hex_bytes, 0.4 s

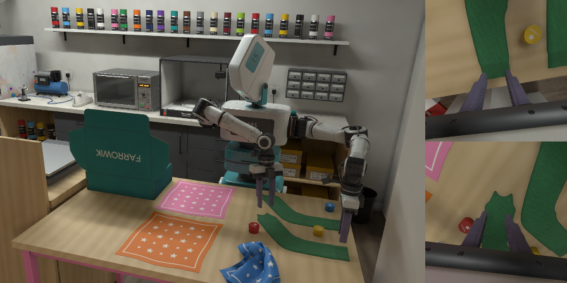R 241 674 1246, 5 99 -15, 95 0 32, 40. L 481 672 1033, 1 100 0, 29 0 96, 41. Base. Camera 747, 1 32 95, 100 -4 0

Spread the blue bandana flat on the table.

77387685F7F87F37BFAFF8037D185480F8087CCAED800800800
